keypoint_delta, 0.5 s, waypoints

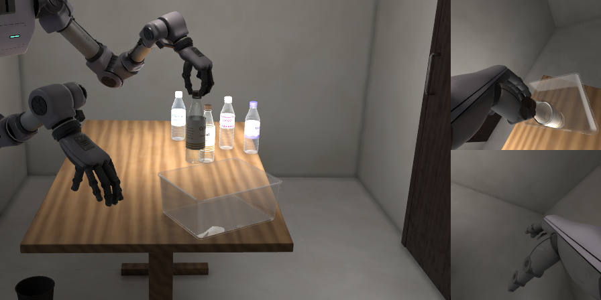R -272 528 1219, 0 100 0, 89 0 -45, 96, tips 15 -12 123, 26 105 124, 5 106 125, -16 106 122, -40 102 103. L -74 427 1805, 0 100 0, -89 0 46, 23, tips 15 -26 125, 22 -63 125, 5 -65 126, -12 -42 57, -28 -39 51. Base. Camera 826, 1 32 95, 100 -4 0

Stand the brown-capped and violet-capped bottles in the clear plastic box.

R500500501500501500500501500 L500500501513500493487500507t500490498i500504499m500506498r500500500l500500500 B507477464
